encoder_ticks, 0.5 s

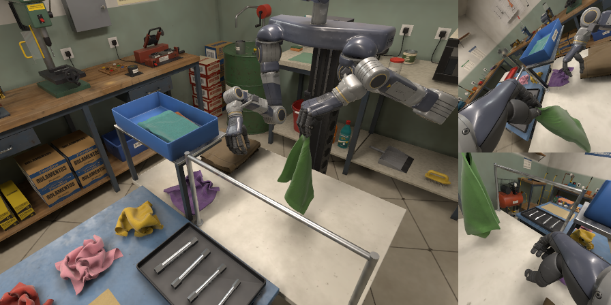R joints -52 23 52 109 20 -90 -13, 460 -16 197, -6 44 -90, 91 39 13, 36, tips 15 21 124, 21 72 125, 4 73 125, -13 73 122, -28 75 109. L joints 74 86 -63 102 108 -73 -20, 461 245 390, 12 -13 -98, -65 74 -18, 0, tips 15 -40 125, 22 -50 126, 4 -49 126, -12 -47 122, -28 -49 109. Torso joints 628. Base. Camera 1137 610 845, -55 -59 -58, -71 70 -5
1459,2310,2639,3290,2276,1024,1901,36,15,21,124,21,72,125,4,73,125,-13,73,122,-28,75,109,2895,3024,1334,3210,3273,1218,1823,0,15,-40,125,22,-50,126,4,-49,126,-12,-47,122,-28,-49,109,628,0,0,2048

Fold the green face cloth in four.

1434,2329,2719,3237,2379,1040,1980,36,15,21,124,21,72,125,4,73,125,-13,73,122,-28,75,109,2813,3016,1359,3099,3363,1097,1620,0,21,-80,101,19,-27,114,5,-36,119,-12,-47,122,-27,-49,110,627,0,0,2048
